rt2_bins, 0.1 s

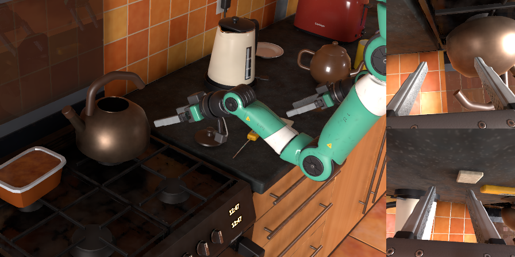R 377 -205 42, 78 17 -60, -21 98 0, 51. L 534 200 119, 84 0 -54, 0 100 0, 80. Base. Camera -316 1274 920, 50 -69 -52, -78 -62 7

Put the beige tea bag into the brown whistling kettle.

0 128 128 128 128 128 128 92 128 128 128 128 128 128 0 128 128 128
